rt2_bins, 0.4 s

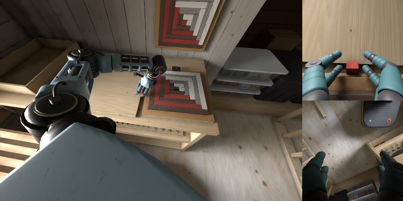R 310 -350 210, 0 0 -100, 0 100 0, 112, tips 19 -66 131, 19 66 131, -19 66 131, -19 -66 131. L 412 366 42, -25 40 -88, 85 52 0, 46, tips 18 31 131, 19 -31 131, -19 -31 131, -19 31 131. Base. Head 38 55. Camera 112 47 553, 45 35 -82, 61 -79 0

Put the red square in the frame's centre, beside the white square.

0 128 128 128 128 128 128 0 128 128 128 128 128 128 128 128 128 128 128 128 128 128 127 128 128 128 165 128 124 128 128 132 128 128 132 128 128 124 128 128 128 128 128 128
